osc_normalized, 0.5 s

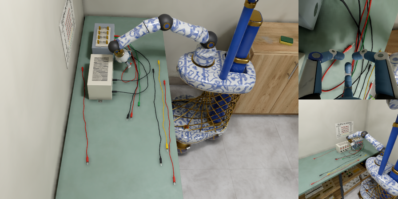R 569 61 55, -27 -46 -84, -96 5 28, 22, tips 0 -19 133, 17 9 132, -17 9 132. Base. Camera 438 1528 1397, -2 -65 -76, -100 -6 7

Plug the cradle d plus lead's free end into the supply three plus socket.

[-0.041, -0.051, -0.139, 0.000, 0.000, 0.000, 0.73, 0.000, 0.006, 0.000, -0.003, 0.001, 0.001, 0.004, 0.001, 0.001, 0.000, 0.000, 0.000]
